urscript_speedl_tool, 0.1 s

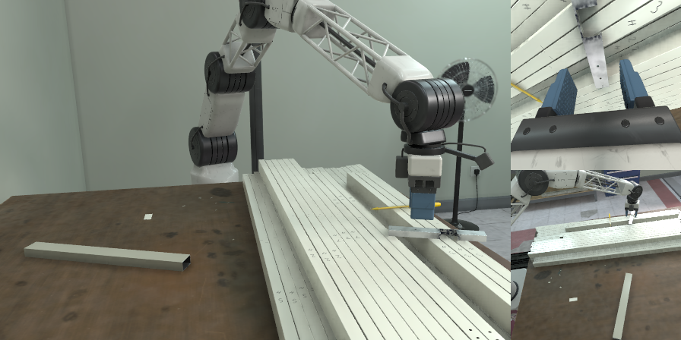R 297 276 842, 0 100 0, -26 0 -96, 56. Camera 411, -1 23 97, 100 3 0

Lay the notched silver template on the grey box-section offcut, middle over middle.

speedl(in_tool([0.082, 0.005, 0.048, 0.00, 0.00, 0.00]), a=5)
rq_move(102)
